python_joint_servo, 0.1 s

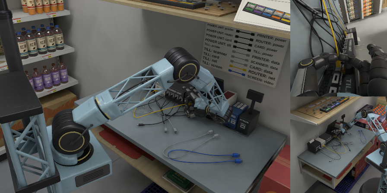R joints 13 59 10 83 64 79 -121, 799 172 60, -8 96 -27, 31 28 91, 0, tips 0 -14 157, 30 94 176, 0 8 159, -30 95 176. Torso joints 456. Base. Camera -126 -818 851, 47 73 -49, 85 -53 2
arm.servo_j([0.234, 1.030, 0.173, 1.451, 1.125, 1.385, -2.112])
arm.gripper.move(0.000)
arm.move_thumb(0.000, -0.014, 0.157)
arm.move_index(0.030, 0.094, 0.176)
arm.move_middle(0.000, 0.008, 0.159)
arm.move_ring(-0.030, 0.095, 0.176)
torso.move(0.456)
base.move(0.000, 0.000, 0.000)

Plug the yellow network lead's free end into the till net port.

arm.servo_j([0.235, 0.995, 0.174, 1.511, 1.171, 1.301, -2.138])
arm.move_thumb(0.000, -0.004, 0.152)
arm.move_index(0.030, 0.095, 0.176)
arm.move_middle(0.000, -0.008, 0.149)
